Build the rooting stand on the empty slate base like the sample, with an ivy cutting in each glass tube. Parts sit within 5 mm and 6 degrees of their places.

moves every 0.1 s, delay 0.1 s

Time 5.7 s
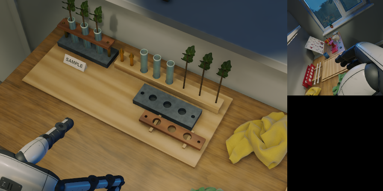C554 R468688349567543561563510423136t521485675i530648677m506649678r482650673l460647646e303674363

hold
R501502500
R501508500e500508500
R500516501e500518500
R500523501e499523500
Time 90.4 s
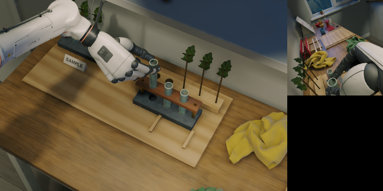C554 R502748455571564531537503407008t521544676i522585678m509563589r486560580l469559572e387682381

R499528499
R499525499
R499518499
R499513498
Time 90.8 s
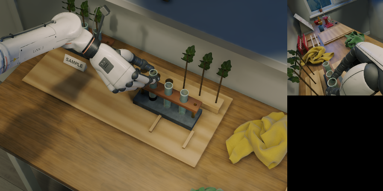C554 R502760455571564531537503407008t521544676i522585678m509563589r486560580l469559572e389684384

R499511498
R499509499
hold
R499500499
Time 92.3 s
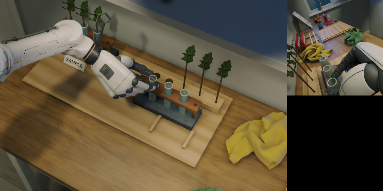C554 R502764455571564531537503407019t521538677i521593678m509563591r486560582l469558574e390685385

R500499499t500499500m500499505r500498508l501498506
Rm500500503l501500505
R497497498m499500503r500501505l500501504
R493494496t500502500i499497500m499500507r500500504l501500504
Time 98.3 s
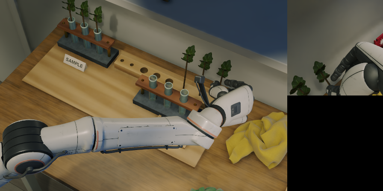C554 R556759446489558581599500514003t521549677i522584679m509562605r486557593l470556584e432704363

R498503505t500503500i500496500
R498500503t500505500i501494500
R498500502i501493500
Rt500505500i501493500
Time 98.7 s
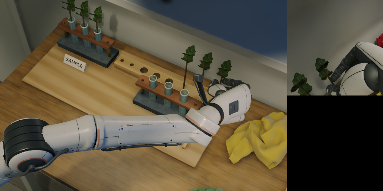C554 R555761448489558581599500514000t521552677i523580679m509562605r486557593l470556584e432705364

Rt500504500i501494500
Rt500501500i501496499
Rt500504498i501493497m500500498r500501498l501500499
Rt500506498i501492497m500499495r500500496l501500496
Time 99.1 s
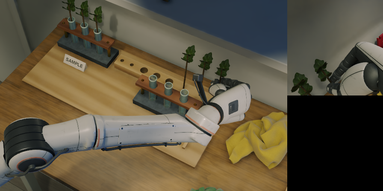C554 R555761448489558581599500514000t521554677i524577679m509562605r486557593l470556584e432705364

Rt501508498r500500496
Rm500500495r500500496l501501496
Ri501492498m500500495r500500496l501501496
R499498499r500501496
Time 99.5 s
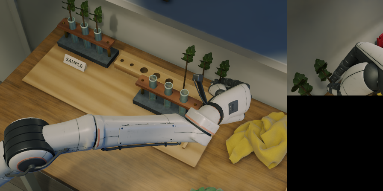C554 R555761449489558581599500514000t521555677i523576679m509561599r486557589l470556580e432705364

R499494499m500500496r500501496l500501497
R498488500m500500496r500501497l500501497
R498481500
R498475500m500501497r499502498l500501498
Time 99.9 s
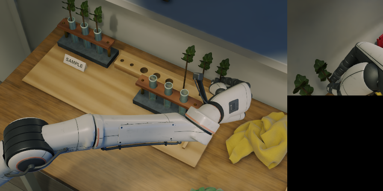C554 R555758449489558581599500513000t521554677i523576679m509561594r486557584l470558576e431704364

R497469499
R494463497
R488458494501499500500m500501499r500501499
R482456490
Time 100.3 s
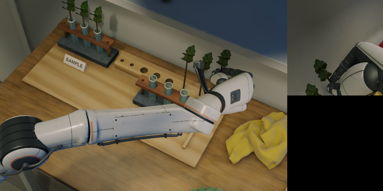C554 R554744448489557581599500513000t521554677i523576679m509562592r486559582l469559574e427699362

R472460487501500501500
R463467487501500501500
R456476492501499501500
R452484497501499501500
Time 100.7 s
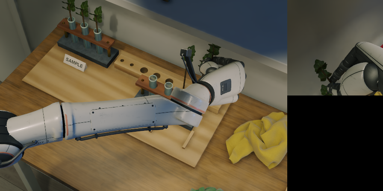C554 R540728443489556582599500513000t521554677i523576679m509563591r486560582l469559574e412686358

R450491503501499501500
R449494509
R451498514
R457501516
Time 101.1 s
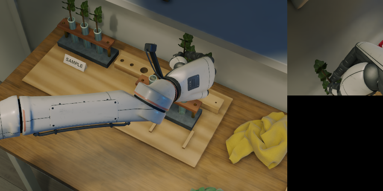C554 R519723445489554583599500513000t521554677i523576679m509563591r486560582l469559574e394677355

R464503516
R472503514
R482504510
R489504506
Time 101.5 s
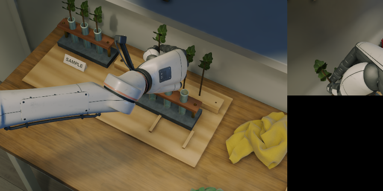C554 R505725452489554583599501513000t521554677i523576679m509563591r486560582l469559574e385674354

R495503503
hold
hold
R499499499
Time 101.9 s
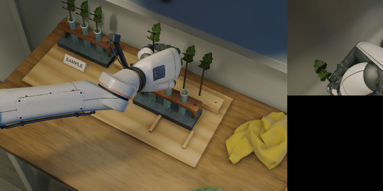C554 R503726453488554583599501514000t521554677i523576679m509563591r486560582l469559574e385674354

hold
R499503499
R499507499501500500500
R499511499
R499514500
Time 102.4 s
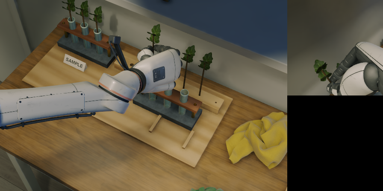C554 R503728453488554583599501514000t521554677i523576679m509563591r486560582l469559574e385674354

R500521500
R500527501499500501500
R500530501
R500532501499500501500
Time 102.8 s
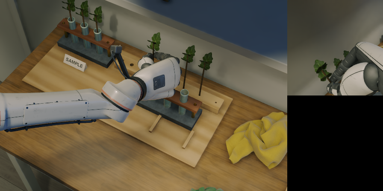C554 R504738453487554583599502514000t521554677i523576679m509563591r486560582l469559574e388675355

R501533501499500501500
R500530501499500501500
R499526500
R499520499
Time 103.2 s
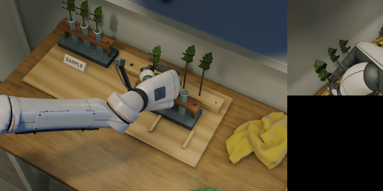C554 R504753454486555582599504514000t521554677i523576679m509563591r486560582l469559574e394677358

R499514499
R499509500
R499504500
hold
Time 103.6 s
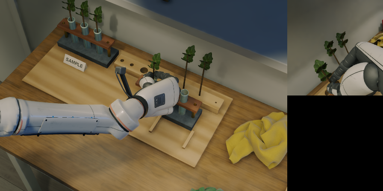C554 R504759454486555582599504514000t522554677i523576679m509563591r486560582l469559574e395678359

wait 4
R500500500
hold
hold
R499500499
hold
R499500500t500504499i500497499
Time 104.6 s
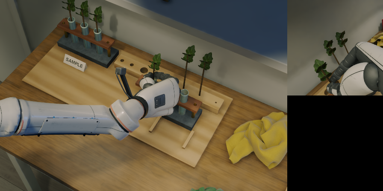C554 R504759454486555582599504514000t522554677i523575679m509563591r486560582l469559574e396678359

R500500501t499500500i500501500
Rt500499500
Rt500498500i500501500
Rt500498500i500502500
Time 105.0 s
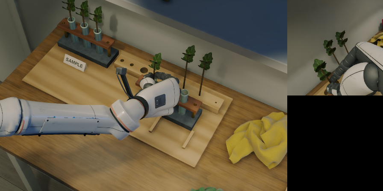C554 R504759454486555582599504514000t522553677i523577679m509563591r486560582l469559574e396678359

Rt500497500i499503500
Rt500494500i499508500m500500503r500499503l501498503
Rt500496499i499507499m500501506l501497504
Rt500499499m500499506r500498509l500499503
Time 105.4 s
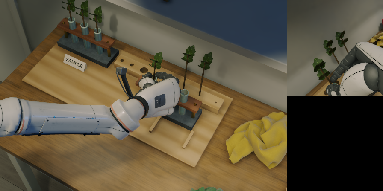C554 R504759454486555582599504514004t522548677i522582678m509563594r486559584l470557577e396678359

Rt500501500i500502500m500500504l500499502
Rm500497507r500499506l500500502
R499498498r500500503l500500502
R500495494m500499505r500500503l501500502
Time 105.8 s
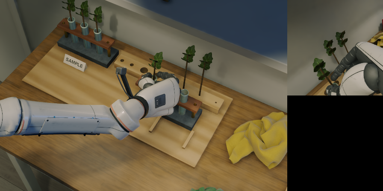C554 R504759453486555582599504514003t522548677i523585678m509561603r486557592l469556580e396678359

R503493490m500501503r500500502l501500502
R507493487l501500502
R515493486500501500500l500500503
R525494484
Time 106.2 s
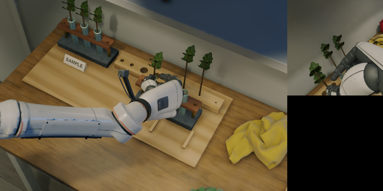C554 R508756449487555582599503513003t522549677i523584678m509562605r486557594l470556582e396678357

R534494484499502499500l500500502
R542493485499503498500
R546493489499503497500l501499501
R547493494499504498500
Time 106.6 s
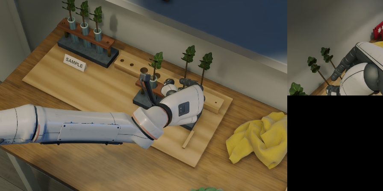C554 R526754442490557582599502511003t522549677i523584678m509562605r486557594l470556584e407683358

R542495501500504498500
R532497508500503498500
R521500512
R509502513
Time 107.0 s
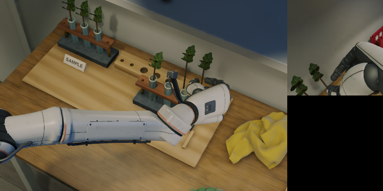C554 R542753445493558581600501508003t522549677i523584678m509562605r486557594l470555584e417690361

R502502509
R499500504
hold
R498499500500501499500
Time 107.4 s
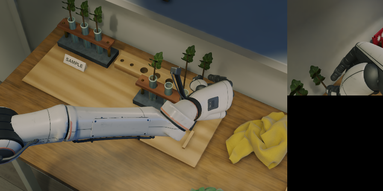C554 R543754447494558582600500507003t522549677i523584678m509562605r486557594l470555584e418691362

hold
R499498500
R499500501
R499502504
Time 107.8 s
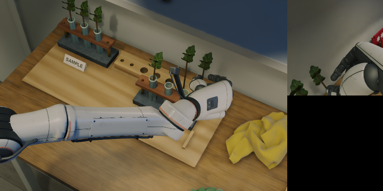C554 R543754447495558582600499506003t522549677i523584678m509562605r486557594l470555584e418691362

R498505508
R497507512501500500500
R497508514
R498509512
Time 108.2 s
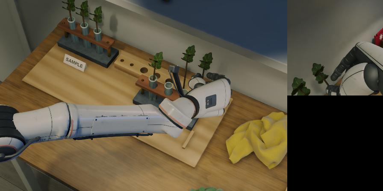C554 R542758453495557582600500506003t522549677i523584678m509562605r486557594l470555584e419692364

R498506510
R498503507
R499501504t500506500i501494500
R499501501
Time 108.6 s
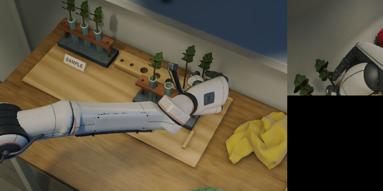C554 R542760456495557582600500506000t522551677i523582679m509562605r486557594l470555584e420694366

R499500500t500506500i501494500
Rt500506500i500494500
Rt500506500i500494500
Rt500503498i500495498m500500499r500500499
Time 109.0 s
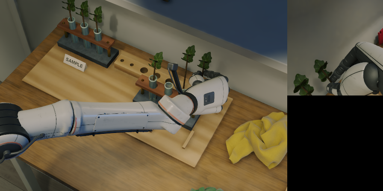C554 R542760456495557582600500506000t522555678i523578680m509562605r486557594l470555584e420694366

Rt500506497i501492496m500500496r500500496l500501497
Ri501494497m500499495l501500496
Rt500508497i501496497m500500495r500500496l501501496
Rt500507498m500500495r500500496l501501496
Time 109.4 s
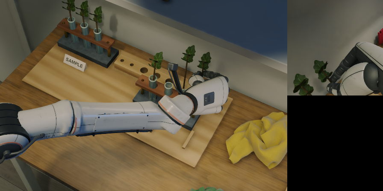C554 R542761456495557582600500506000t522555676i523577678m509561601r486557590l470556581e420694366

hold
Rt500505499i501493498m500500496r500501496l500501497
Rm500500496r500501496l500501497
R499498499
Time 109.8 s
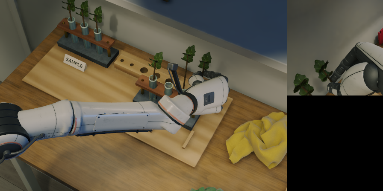C554 R542761456495557582600500506000t521556677i523578678m509562595r486558585l470557577e420694366

Rm500501496r499501497l500501497
hold
R498498500
Rr500502499
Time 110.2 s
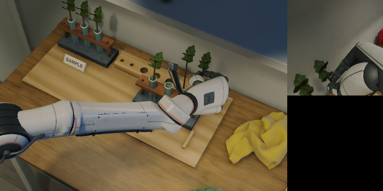C554 R542760456495557582600500506000t521556677i523577678m509563592r486558582l469558574e420694366

R499498500
R499494499
R499489499
R499482500
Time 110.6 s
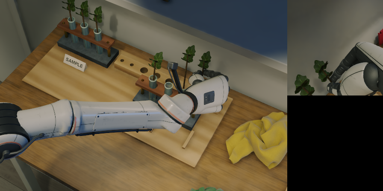C554 R542758456495557582600500506000t521556677i523577678m509563592r486560582l469558574e419693365

R498477500
R496472498
R494469496
R488464491501500500500
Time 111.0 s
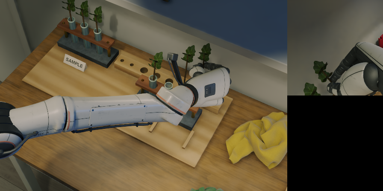C554 R541747456495557582600499506000t521555677i523577678m509563592r486560582l469558574e416690364

R482461487
R475461484502499501500
R469465484502499501500
R466472486
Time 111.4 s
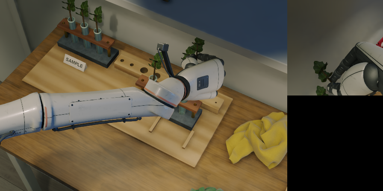C554 R530730449496554584600500505000t521555677i523577678m509563592r486560582l469558574e404682359

R464478490
R468487494
R474493497
R481499499
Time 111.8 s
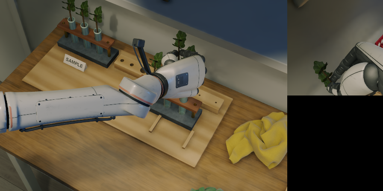C554 R517724446496554584600500505000t521555677i523577678m509563592r486560582l469558574e391676355

R488502500
R494503500
hold
hold
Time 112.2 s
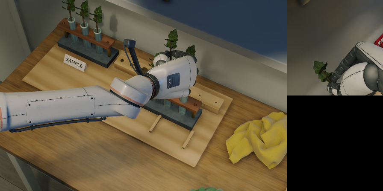C554 R515725446495555584600500506000t521555677i523577678m509563592r486560582l469558574e389675354

hold
hold
R498500499500500501500
R497501499500500503500
R499503500499500504500
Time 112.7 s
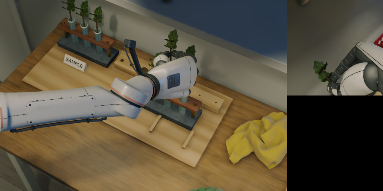C554 R515726446494555584600501506000t521555677i523577678m509563592r486560582l469558574e389675354

R501505500499500503500
R501508500499500502500
R500512500
R499519501
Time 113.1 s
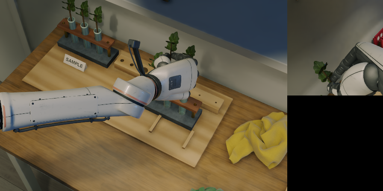C554 R515729446492555583600506506000t521555677i523577678m509563592r486560582l469558574e391676355

R499525501
R500530501499500500500
R500533501
R499534502499500501500
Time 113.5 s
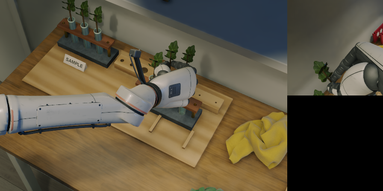C554 R515741447491556582600506506000t521555677i523577678m509563592r486560582l469558574e395677356

R499532501
R499527500499500500500
R499521500
R498515500
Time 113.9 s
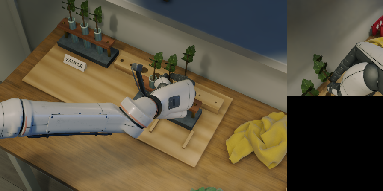C554 R515755447491557582600507507000t521556677i523577678m509563592r486560582l469558574e399679358

R499511499
R499503499
hold
hold
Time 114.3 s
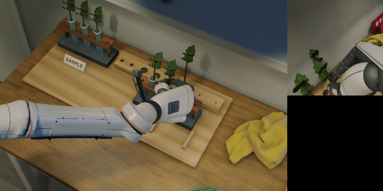C554 R515758447491557582600507506000t521555677i523577678m509563592r486560582l469558574e400680358

R499499500
hold
hold
R499500500
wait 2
R499500501t501504499i501496499
Rt500502500i500499500
R500499501t500499500i500501500
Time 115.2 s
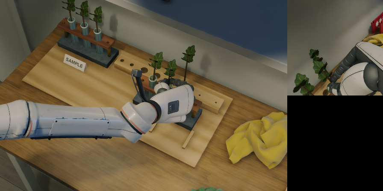C554 R515759448491557582600507507000t522555677i523577678m509563592r486560582l469558574e400680358

Rt500499500i500501500
R499499500t500498500i500502500
Rt500498500i500503500
Rt500495500i499506500m500500502r500499502l500499502
